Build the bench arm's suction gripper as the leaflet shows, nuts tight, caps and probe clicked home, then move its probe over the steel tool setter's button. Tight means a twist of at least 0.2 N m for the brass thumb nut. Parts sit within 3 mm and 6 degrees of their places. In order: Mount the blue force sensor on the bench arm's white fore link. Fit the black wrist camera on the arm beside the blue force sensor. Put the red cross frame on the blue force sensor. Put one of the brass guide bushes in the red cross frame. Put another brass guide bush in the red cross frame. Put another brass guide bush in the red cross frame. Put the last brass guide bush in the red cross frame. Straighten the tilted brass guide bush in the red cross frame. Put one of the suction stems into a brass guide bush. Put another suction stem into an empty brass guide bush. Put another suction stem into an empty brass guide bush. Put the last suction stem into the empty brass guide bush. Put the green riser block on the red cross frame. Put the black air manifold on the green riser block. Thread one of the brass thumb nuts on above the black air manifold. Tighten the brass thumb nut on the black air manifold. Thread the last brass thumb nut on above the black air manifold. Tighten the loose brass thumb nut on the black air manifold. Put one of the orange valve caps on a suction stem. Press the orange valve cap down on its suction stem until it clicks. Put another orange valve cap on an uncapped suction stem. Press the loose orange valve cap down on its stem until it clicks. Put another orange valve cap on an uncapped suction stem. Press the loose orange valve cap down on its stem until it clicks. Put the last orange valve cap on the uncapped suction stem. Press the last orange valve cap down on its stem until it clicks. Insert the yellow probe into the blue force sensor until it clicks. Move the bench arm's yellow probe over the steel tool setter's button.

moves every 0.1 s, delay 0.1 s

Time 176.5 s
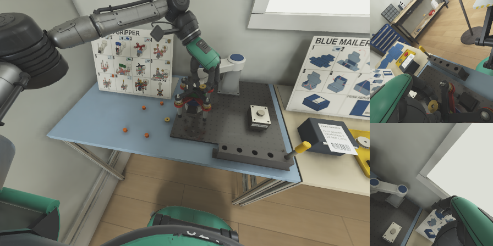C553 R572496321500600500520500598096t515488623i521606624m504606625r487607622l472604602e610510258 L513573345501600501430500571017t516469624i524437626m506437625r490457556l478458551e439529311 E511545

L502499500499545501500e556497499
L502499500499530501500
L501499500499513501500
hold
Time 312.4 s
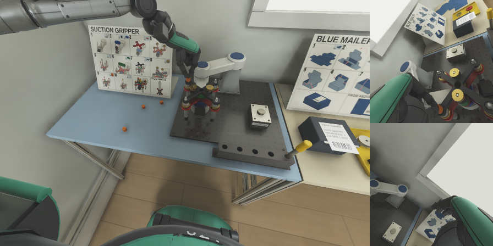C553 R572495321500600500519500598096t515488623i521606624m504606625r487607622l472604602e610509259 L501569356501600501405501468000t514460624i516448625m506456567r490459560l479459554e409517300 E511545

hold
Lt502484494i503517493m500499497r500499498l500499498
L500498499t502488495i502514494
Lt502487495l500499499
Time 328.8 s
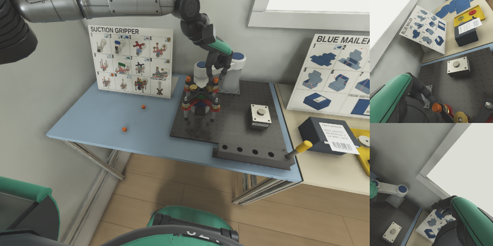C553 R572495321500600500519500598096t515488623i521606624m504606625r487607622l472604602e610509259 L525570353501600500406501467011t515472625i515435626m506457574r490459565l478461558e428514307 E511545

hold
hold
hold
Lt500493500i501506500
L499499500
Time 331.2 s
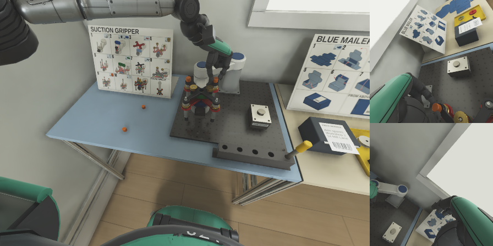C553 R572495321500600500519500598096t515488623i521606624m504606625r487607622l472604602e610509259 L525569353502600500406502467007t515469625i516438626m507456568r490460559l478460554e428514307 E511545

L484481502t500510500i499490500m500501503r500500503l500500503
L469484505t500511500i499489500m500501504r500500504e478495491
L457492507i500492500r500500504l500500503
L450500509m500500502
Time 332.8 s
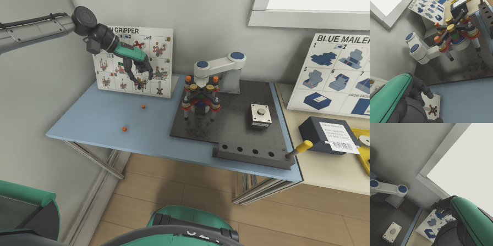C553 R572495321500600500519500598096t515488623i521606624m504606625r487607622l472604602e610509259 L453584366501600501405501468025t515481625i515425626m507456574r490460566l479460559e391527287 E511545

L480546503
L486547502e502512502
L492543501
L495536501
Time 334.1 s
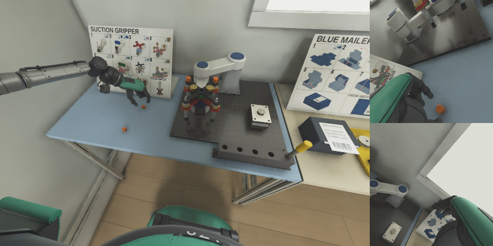C553 R572495321500600500519500598096t515488623i521606624m504606625r487607622l472604602e610509259 L445613368501600501405501468025t515481625i515425626m507456574r490460566l479460559e393538289 E511545

L500510500t500494500
L500509500500499501500t500494500i500507500
L500507500t500494500i500507500
L500505500500500500500t500494500i500507500
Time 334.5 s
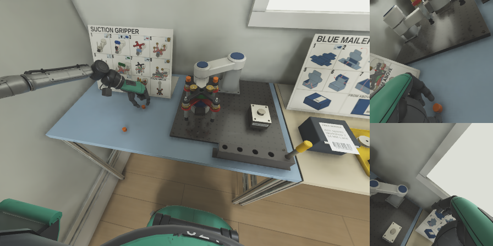C553 R572495321500600500519500598096t515488623i521606624m504606625r487607622l472604602e610509259 L445617368500600501406500467013t515473625i515433626m507456574r490460566l479460559e394539290 E511545

Lt500495500i501507500
Lt500494500i501507500
Lt500496500
Lt501494498i501506498m500500499r500500499
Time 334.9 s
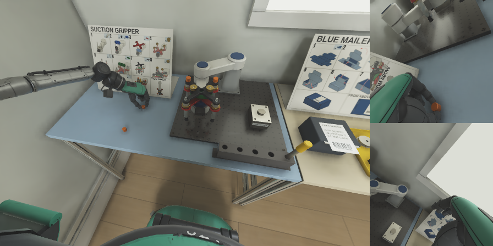C553 R572495321500600500519500598096t515488623i521606624m504606625r487607622l472604602e610509259 L445618368500600501406500467005t515468625i516440627m507456575r490460566l479460559e394540290 E511545

Lt501489496i502511495m500500497r500500497l500500498
Lt501485495i502514494
Lt501486495m500500497r500500497l501500497
Lm500500497r500500497
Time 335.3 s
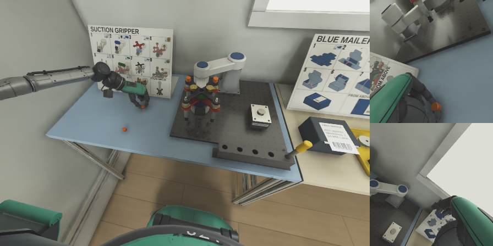C553 R572495321500600500519500598096t515488623i521606624m504606625r487607622l472604602e610509259 L445618368500600501406500467004t515468625i516441625m507456572r490460564l479460558e394540290 E511545

L500498500m500500497r500500497l501500498
L500490500m500500497r500500497l500500498
L501479499e496489497
L503466498m500500497r500500497l500500498e493485494
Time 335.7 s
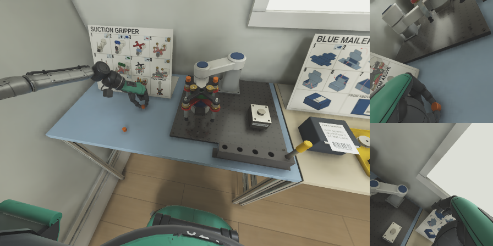C553 R572495321500600500519500598096t515488623i521606624m504606625r487607622l472604602e610509258 L445616368500600501406500467004t515467624i516441625m507456568r490460560l479460555e394538289 E511545

L507457495e492482493
L512453491m500500497r500499498l500499498
L518451488
L524455484m500500497l500499498
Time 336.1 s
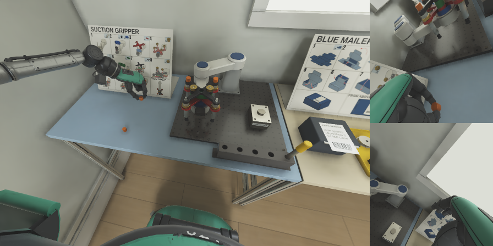C553 R572495321500600500519500598096t515488623i521606624m504606625r487607622l472604602e610509259 L449598365500600501406501467004t515467624i516441625m507456565r491460558l479460552e390531286 E511545

L529459481m500499498r499499499
L533464478
L536468475e501486500
L539472474t502487496r500498499l500499500
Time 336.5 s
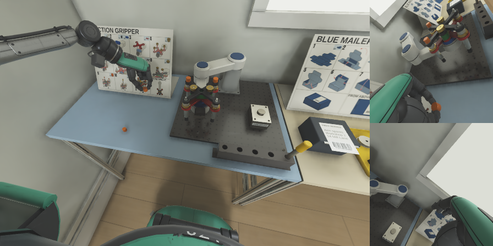C553 R572495321500600500519500598096t515488623i521606624m504606625r487607622l472604602e610509259 L462581357500600501406500467004t515467624i516441625m507455563r490459557l478459551e389526284 E511545

L540475473
L541478472
L541478472
L540479473e511486508
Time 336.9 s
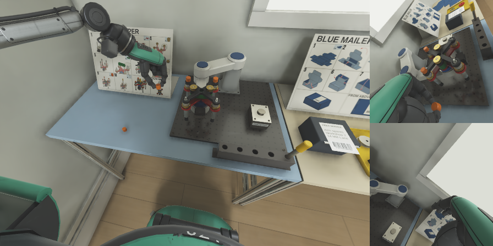C553 R572495321500600500519500598096t515488623i521606624m504606625r487607622l472604602e610509259 L479571345500600501406500467004t516467624i516441625m507455563r490457556l478458551e392521286 E511545

L538481474e513483509
L534485476
L529492480
L520501487
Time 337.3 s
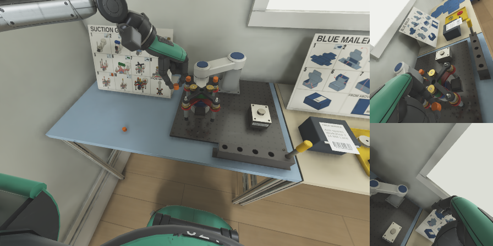C553 R572495321500600500519500598096t515488623i521606624m504606625r487607622l472604602e610509259 L494564335500600501406500467004t516467624i516441625m507455563r490457556l478458551e397515290 E511545

L510510492
L503509497
hold
L500500500
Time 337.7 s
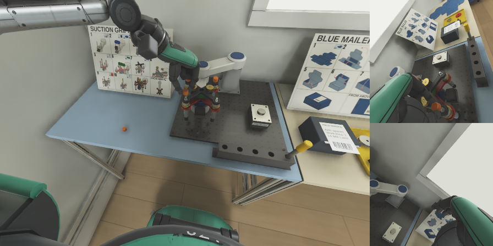C553 R572495321500600500519500598096t515488623i521606624m504606625r487607622l472604602e610509259 L499566332500600500406500467004t516467624i516441625m507455563r490457556l478458551e398515291 E511545

hold
L500500500
L500503501
L500506501501500500500
L500507501
L500506500
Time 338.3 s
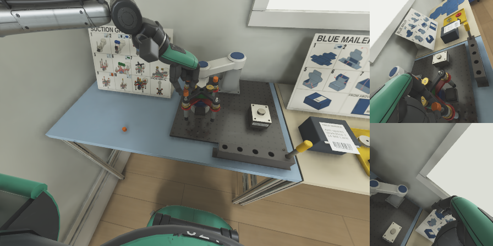C553 R572495321500600500519500598096t515488623i521606624m504606625r487607622l472604602e610509259 L499568332500600501406501467004t516467624i516441625m507455563r490457556l478458551e398516292 E511545

L500505500
L500504500
L500504500
L500504500
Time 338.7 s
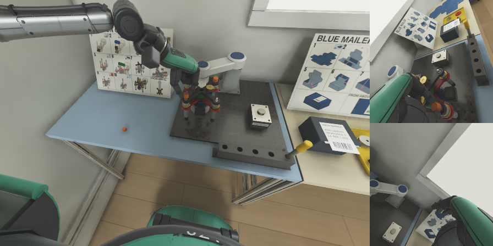C553 R572495321500600500519500598096t515488623i521606624m504606625r487607622l472604602e610509259 L499570332500600501406501467004t516467624i516441625m507455563r490457556l478458551e398517292 E511545

hold
hold
hold
L500500499t500493498i501506498
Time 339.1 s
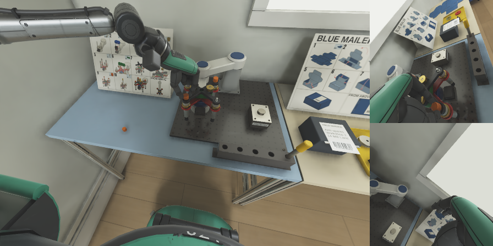C553 R572495321500600500519500598096t515488623i521606624m504606625r487607622l472604602e610509259 L499571332500600501406501467004t516467624i516441625m507455563r490457556l478458551e398517292 E511545

Lt500499500i500501500
L500498500t500501500i500499500
L500495500t500502500i500499500
L500493499t500502500i500498500
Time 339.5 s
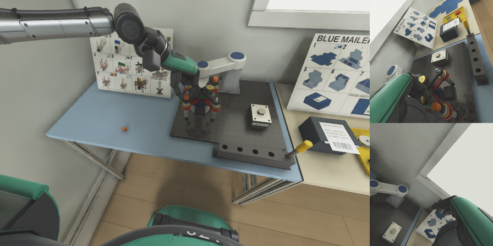C553 R572495321500600500519500598096t515488623i521606624m504606625r487607622l472604602e610509259 L499571332500600501406501467007t515469625i516440626m507455563r490457556l478458551e398517292 E511545

L500491498t500502500i499497500
L500492498499500500500t500503500
L500494499t500501500i500497500m500502503r500501502l501502502
Lt500501500m500501503r500502506l500501503
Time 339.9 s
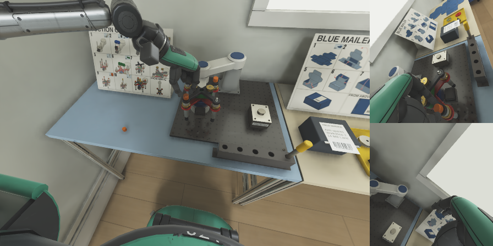C553 R572495321500600500519500598096t515488623i521606624m504606625r487607622l472604602e610509259 L499568332500600501406501467011t515472624i515437626m507455563r490457556l478458551e398516292 E511545

Li500498500m499501507r500501505l501502506
Lr500501503l500500504
Lm500500503r500500502l500501502
Lt500497500i500504500m500500505r500501505l500501503
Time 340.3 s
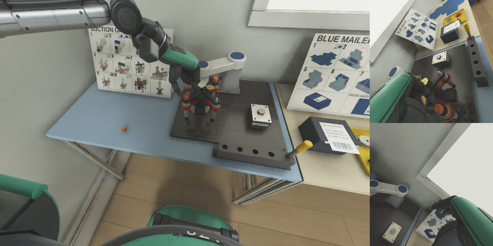C553 R572495321500600500519500598096t515488623i521606624m504606625r487607622l472604602e610509259 L499567332500600500406501467011t515472624i515434626m506456569r490459561l479460556e398516292 E511545

L500498499t500495500i501506500
Lt500495500i501507500
Lt500495500i501507500
Lt499496500i500506500
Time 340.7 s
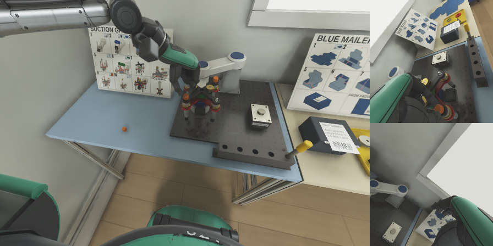C553 R572495321500600500519500598096t515488623i521606624m504606625r487607622l472604602e610509259 L499567331500600500406500467004t515467624i516440626m506456574r490460566l478461559e398516292 E511545

L499500500t499496500i500507500
L499501500t500495500i501506499e498497498
L500503500t500495500
L500504500t500495500
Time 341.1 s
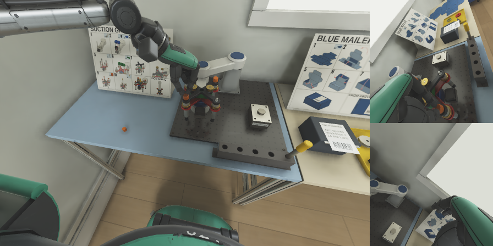C553 R572495321500600500519500598096t515488623i521606624m504606625r487607622l472604602e610509258 L498568332500600500406501467000t515462625i517448626m506456574r490460566l478461559e398515291 E511545

L500506500t500498500i500501500
L500508500t501494498i501507498m500500499r500500499
L500511500500500500500t501492497i501508497m500500497r500500497l501499498
L499513499t502485495i502514495
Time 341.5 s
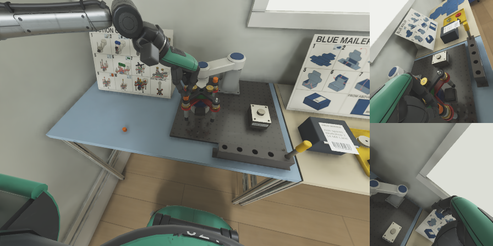C553 R572495321500600500519500598096t515488623i521606624m504606625r487607622l472604602e610509259 L499569332501600501406501467000t515461625i517450625m506456574r490460566l478461559e398516292 E511545

L498515500t502481493i503517493m500500497r500500497l501499497
L498516500m500500497r500500497
Lt502488497i502508497m500500497r500500497l500500498
Lt501494499i500501500m500500497r500499498l500500498
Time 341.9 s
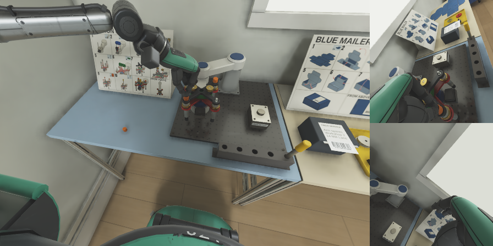C553 R572495321500600500519500598096t515488623i521606624m504606625r487607622l472604602e610510259 L499569332502600502406502467000t514460625i517452625m506456570r490460562l479460556e398517293 E511545

L498510500t501495499m500500501r500499500l500500501
L498506500t501497500i499498501m500500503r500500503l500501502
L498501501t502496499i500501500m500500504l500501503
L498497501t502488496i501508497
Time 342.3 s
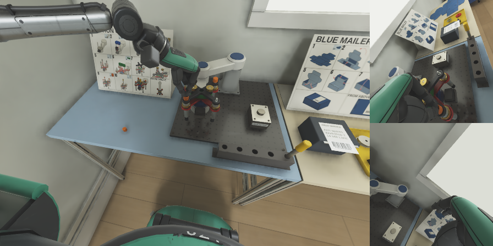C553 R572495321500600500519500598096t515488623i521606624m504606625r487607622l472604602e610509259 L499569332501600501406501467000t514460625i517450625m506456570r490459563l479461556e398516292 E511545

Lt503483494i503514495m500500498r500499498l500499499
Lt502487496i502510496m500500497r500500497l501499498
L500499499t501498499i499500500m500500498r500500499
Lt502489496i499509496m500500501l501500500
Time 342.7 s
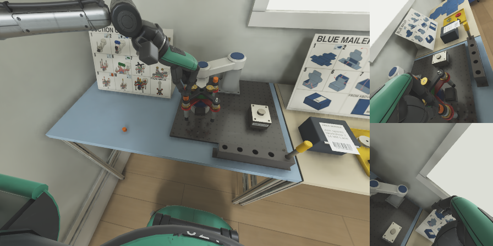C553 R572495321500600500519500598096t515488623i521606624m504606625r487607622l472604602e610509258 L498568332501600501406501467000t514458625i520450625m506456570r490459562l479460556e398516291 E511545

Lt503483493i502517493m500500499r499499499l500500499
L500499500t503487495i502512495m500499500r499500500l501500500
Lt502501499i500498499m500500502r500500502l500500502
L500499500t502512500i499488500m500500505r500500502
Lt501514500i498485500r500500502l500500503
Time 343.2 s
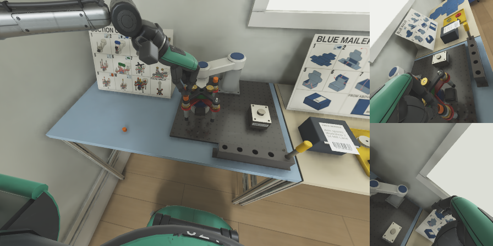C553 R572495321500600500519500598096t515488623i521606624m504606625r487607622l472604602e610509259 L499568332501600501406501467000t514459624i517448625m506456571r490459563l479460557e398516291 E511545

Lr500500502
L500502500m500500501r500500502
L500506500l500501501
L500509499
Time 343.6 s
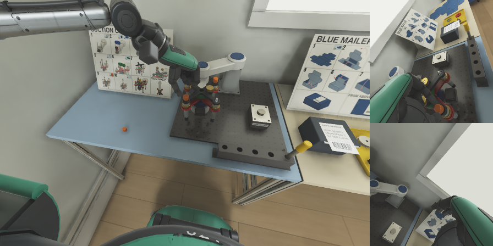C553 R572495321500600500519500598096t515488623i521606624m504606625r487607622l472604602e610509259 L499568332501600501406501467012t515472624i515434625m506456574r490459565l479460559e398517292 E511545

L500508499r500501501
L500505500
L500503500
hold
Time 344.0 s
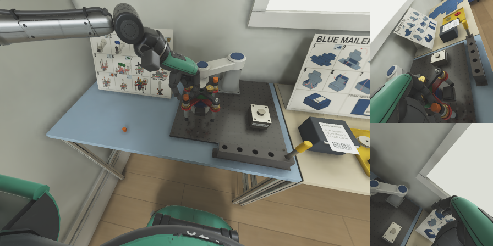C553 R572495321500600500519500598096t515488623i521606624m504606625r487607622l472604602e610509259 L499571332501600501406501467013t515473624i515434625m506456574r490460566l479461560e398517292 E511545

Lt500499500
hold
Li499501500
L500499500t500496500i500504500
hold
Lt500496500i500505500
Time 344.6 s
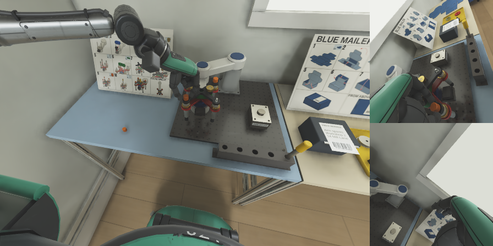C553 R572495321500600500519500598096t515488623i521606624m504606625r487607622l472604602e610509259 L499571332501600501406501467009t515470624i515436625m506456574r490460566l479461560e398517292 E511545

Lt500497500i500504500
Lt500496500i501505500
Lt501497499i501504499
L500499500t501492498i502509497m500500497r500499498l500499498
Lt501487495i502514494r500500497l501500497
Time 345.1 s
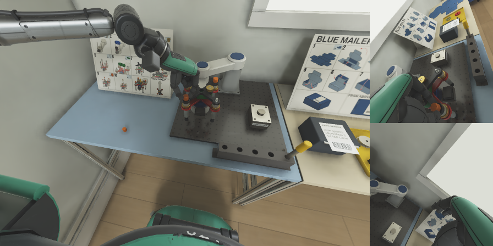C553 R572495321500600500519500598096t515488623i521606624m504606625r487607622l472604602e610509259 L499571332501600501406501467005t515468625i516439626m506456574r490460566l479461560e398517292 E511545

L500498500i502513495m500500497r500500497l501499497
L500497500t502485495i502513495m500500497r500500497l501499497
Li502513496m500500497r500500497
Lm500500497r500500497l500500498
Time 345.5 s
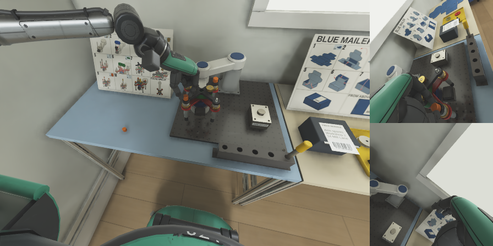C553 R572495321500600500519500598096t515488623i521606624m504606625r487607622l472604602e610509258 L499571332500600500406501467004t515467624i516441625m506456570r490460562l479460556e398517292 E511545

Lm500500497r500500497l500500498
hold
Lt501488496i502511496m500500498r500500498l500500498
Lt501495499i501505499m499500500r500499500l501500500
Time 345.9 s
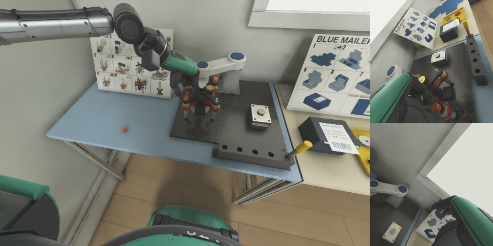C553 R572495321500600500519500598096t515488623i521606624m504606625r487607622l472604602e610509258 L499571332501600501406501467005t515468624i516440625m506456566r490460559l479460553e398517292 E511545

L500499499t500501500i500499500m500500501r500500501l500500501
L500498499t500501500
L500497500t500501500i500498500
L500491500t500502500i499498500e501494499
L499484499t500504500i499495500m500500501r500500501e499492497
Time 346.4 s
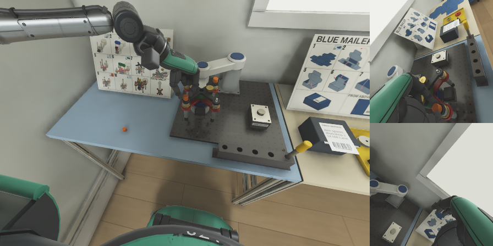C553 R572495321500600500519500598096t515488623i521606624m504606625r487607622l472604602e610509259 L499569332501600501406501467007t515470624i516438626m507456568r490460560l478460554e398517292 E511545

L487482500t500510500i499489500m500501503r500500502l500500502e490496490
L472485501t500510500i500489500m500501504r500499503l500500503
L458491502i500492500m500501504r500499503
L450500502r500499503
